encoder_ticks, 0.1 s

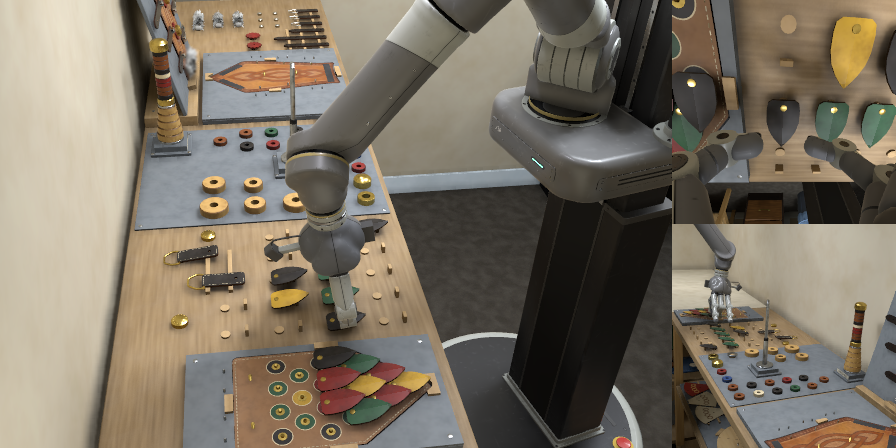R joints -39 46 -31 108 19 54 76, 521 120 55, -16 -1 -99, -22 -98 5, 40, tips 0 -33 158, 30 125 157, 0 31 160, -30 122 160. Torso joints 829. Base. Camera 864 953 861, -30 -75 -59, -93 36 2
1606,2567,1691,3275,2266,2663,2908,40,0,-33,158,30,125,157,0,31,160,-30,122,160,829,0,0,2048

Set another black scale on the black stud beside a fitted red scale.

1616,2593,1705,3269,2288,2640,2904,40,0,-34,158,30,125,157,0,30,160,-30,125,156,829,0,0,2048
